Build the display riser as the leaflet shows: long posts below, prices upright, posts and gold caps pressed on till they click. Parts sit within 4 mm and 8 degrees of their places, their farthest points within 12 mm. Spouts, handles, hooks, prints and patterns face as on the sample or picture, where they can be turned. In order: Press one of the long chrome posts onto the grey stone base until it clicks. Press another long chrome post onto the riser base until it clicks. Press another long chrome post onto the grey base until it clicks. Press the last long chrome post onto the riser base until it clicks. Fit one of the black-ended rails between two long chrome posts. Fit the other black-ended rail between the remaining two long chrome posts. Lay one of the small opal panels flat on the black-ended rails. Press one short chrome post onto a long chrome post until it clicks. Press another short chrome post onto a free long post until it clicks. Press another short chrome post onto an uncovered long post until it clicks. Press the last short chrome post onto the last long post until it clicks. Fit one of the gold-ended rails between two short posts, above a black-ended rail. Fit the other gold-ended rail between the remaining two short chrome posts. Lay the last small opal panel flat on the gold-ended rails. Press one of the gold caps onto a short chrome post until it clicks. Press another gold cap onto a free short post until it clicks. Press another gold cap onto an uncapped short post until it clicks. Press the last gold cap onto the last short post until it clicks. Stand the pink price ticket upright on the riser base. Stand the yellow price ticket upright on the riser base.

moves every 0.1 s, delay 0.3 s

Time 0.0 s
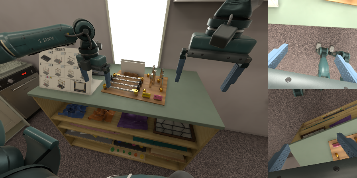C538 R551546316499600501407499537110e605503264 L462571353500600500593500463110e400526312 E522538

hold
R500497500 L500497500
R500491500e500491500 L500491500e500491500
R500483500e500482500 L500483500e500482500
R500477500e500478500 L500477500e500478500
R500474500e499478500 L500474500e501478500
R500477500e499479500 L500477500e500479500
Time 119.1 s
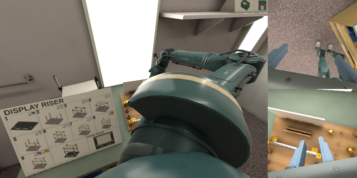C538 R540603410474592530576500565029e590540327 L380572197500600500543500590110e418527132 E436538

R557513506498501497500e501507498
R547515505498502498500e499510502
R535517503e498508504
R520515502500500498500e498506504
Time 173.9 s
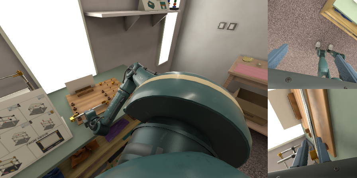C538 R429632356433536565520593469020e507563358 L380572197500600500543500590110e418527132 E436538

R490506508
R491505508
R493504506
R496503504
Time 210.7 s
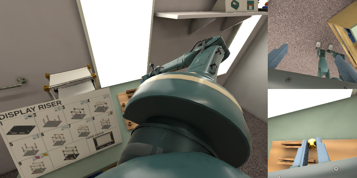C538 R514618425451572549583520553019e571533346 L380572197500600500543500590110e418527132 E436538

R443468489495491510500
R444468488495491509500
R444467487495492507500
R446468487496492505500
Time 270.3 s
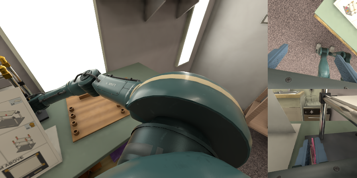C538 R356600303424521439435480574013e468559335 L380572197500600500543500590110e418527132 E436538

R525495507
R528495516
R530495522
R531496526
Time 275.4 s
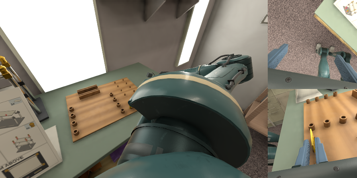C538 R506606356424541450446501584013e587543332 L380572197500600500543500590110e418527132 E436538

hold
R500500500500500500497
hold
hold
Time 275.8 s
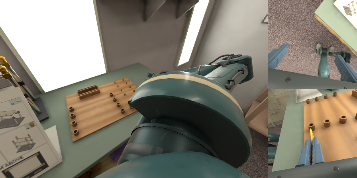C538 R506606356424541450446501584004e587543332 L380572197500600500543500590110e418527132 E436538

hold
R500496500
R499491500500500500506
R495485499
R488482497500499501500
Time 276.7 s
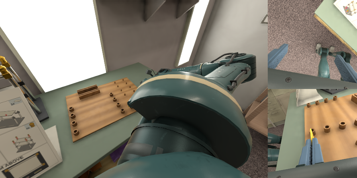C538 R502599355424541450445501584003e586541332 L380572197500600500543500590110e418527132 E436538

R440500488500497502500
R441500488500497502500
R441500488500498502500
R441501488500498502500
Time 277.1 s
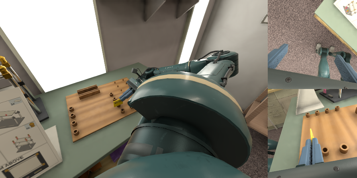C538 R480597350425539446441500581003e575543344 L380572197500600500543500590110e418527132 E436538

R441501488500497502500
R440500488500497502500
R440500488500497502500
R441501488500498502500e443501514
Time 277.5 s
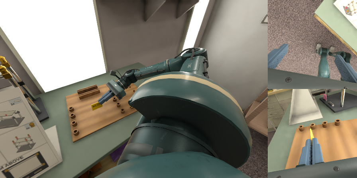C538 R454597344427536442437499578003e555544356 L380572197500600500543500590110e418527132 E436538

R441501488499498502500e441501509
R441500489500497502500
R441501488500497502500
R441500488500498502500
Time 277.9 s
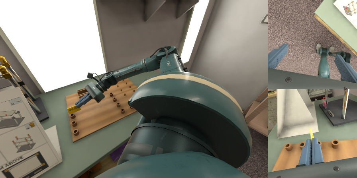C538 R428597338429533438434498575003e530545363 L380572197500600500543500590110e418527132 E436538

R443501487500498502500
R447502485500498501500
R456504483500499501500e455506484
R466505483500500501500
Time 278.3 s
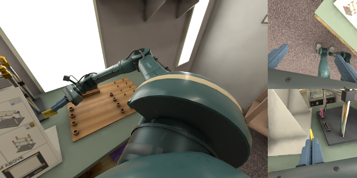C538 R399597331431530434430496571003e505549360 L380572197500600500543500590110e418527132 E436538

R478504487
R488503491
R495501496
hold
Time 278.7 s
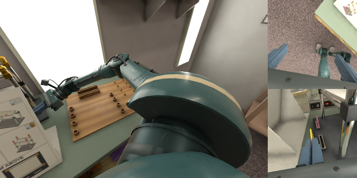C538 R384599324432530433429496570003e489552354 L380572197500600500543500590110e418527132 E436538

hold
R498500502
R494501503500499500500
R491503504
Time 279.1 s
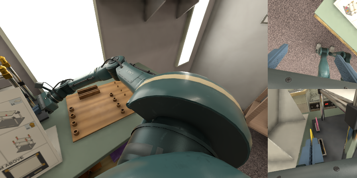C538 R382599323432530433429495570003e488552353 L380572197500600500543500590110e418527132 E436538

R489504505500499499500
R492505505
R496506503501500499500
R500505502501501499500
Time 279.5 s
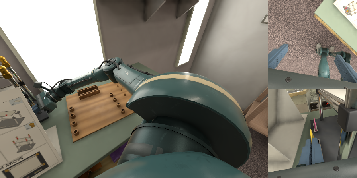C538 R379600324433530432428496569003e484554350 L380572197500600500543500590110e418527132 E436538

R501503502501500498500
R501502501503500496500
R500502499505500495500
R499503499504501496500
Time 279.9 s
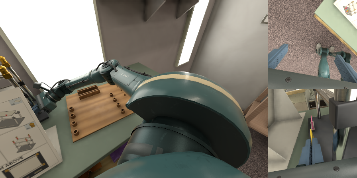C538 R378602326434533433428497569003e482555349 L380572197500600500543500590110e418527132 E436538

R499504499503500497500
R499505499
R499503499
hold
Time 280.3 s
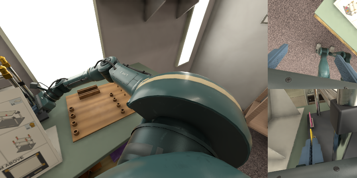C538 R378604325435540435428497570003e481551349 L380572197500600500543500590110e418527132 E436538

hold
hold
hold
hold
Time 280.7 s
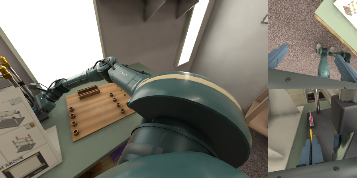C538 R377604325436540435428497569003e481552348 L380572197500600500543500590110e418527132 E436538

R500501500500500500510
hold
hold
R501498501
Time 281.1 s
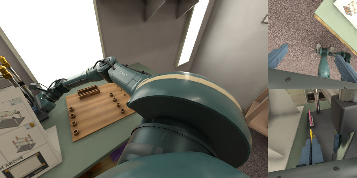C538 R377605325436541435428497569009e481552348 L380572197500600500543500590110e418527132 E436538

R503497503
R507495507
R512492510
R517487514
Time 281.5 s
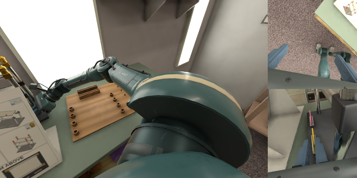C538 R378604325436540435428497569013e481552349 L380572197500600500543500590110e418527132 E436538

R522484517
R525479520499501501500
R525473522497502502500e530483514
R524466525495503505500
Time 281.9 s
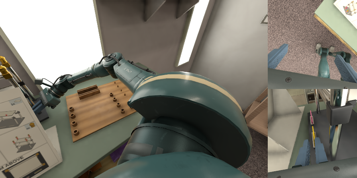C538 R385599331435541435428496570013e489548354 L380572197500600500543500590110e418527132 E436538

R522460527493504507540
R520457528492505508540
R518458527492505508540
R515467521493504507536
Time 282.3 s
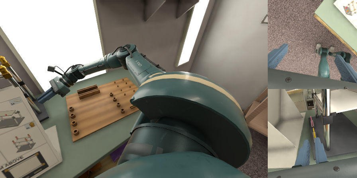C538 R396584342430532436432497573015e503542360 L380572197500600500543500590110e418527132 E436538

R510478514495503505500
R505489507
R501495503
hold
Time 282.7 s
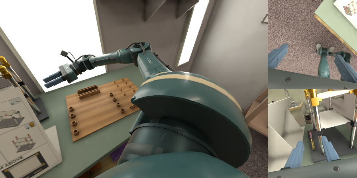C538 R402570352423518439437498578051e513541362 L380572197500600500543500590110e418527132 E436538

hold
hold
hold
R500501499
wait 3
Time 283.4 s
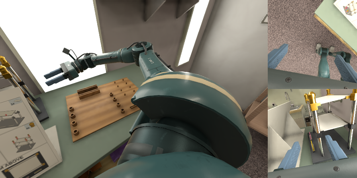C538 R402568353423517439437498578060e514541362 L380572197500600500543500590110e418527132 E436538

hold
hold
hold
hold
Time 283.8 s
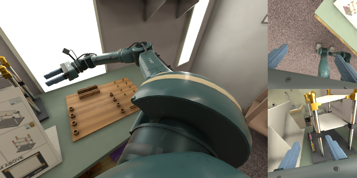C538 R402569352423517439437498578060e514541362 L380572197500600500543500590110e418527132 E436538

hold
hold
hold
hold
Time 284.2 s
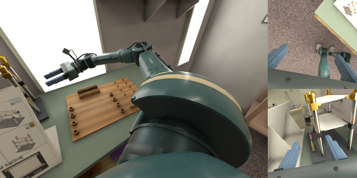C538 R402569352423517439437498578060e514541362 L380572197500600500543500590110e418527132 E436538

done
